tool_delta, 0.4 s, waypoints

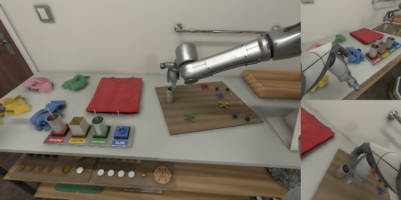R 112 408 614, -1 100 2, -4 -2 100, 68, tips 12 9 134, 26 92 135, 7 93 136, -11 44 71. L -623 389 354, 48 87 -15, -30 0 -96, 104, tips 9 10 133, 25 -112 135, 7 -113 135, -11 -113 131. Base. Head -15 40. Camera 536, 0 64 77, 100 0 0

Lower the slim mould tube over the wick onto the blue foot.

R502500500500500500501t500500500i500500500m500500500r500500500 L500500500500499500500 B500500500
